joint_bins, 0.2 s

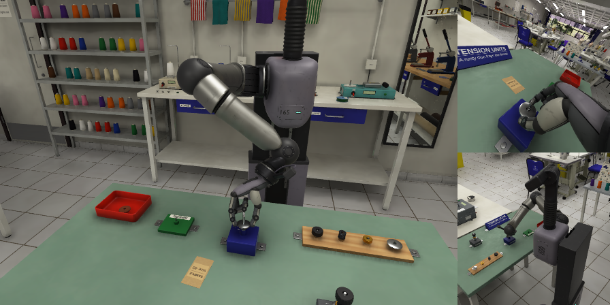R joints 107 30 49 115 61 92 7, 486 -154 68, 47 -2 -88, 1 -100 3, 18, tips 13 18 104, 13 59 106, 6 38 54, -8 36 48. Torso joints 817. Base. Camera 1029 -161 501, -91 -5 -42, -5 100 0

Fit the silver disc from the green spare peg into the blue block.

125 128 129 127 126 128 128 8 128 128 128 128 128 128 128 128 128 128 128 128 128 128 128 128
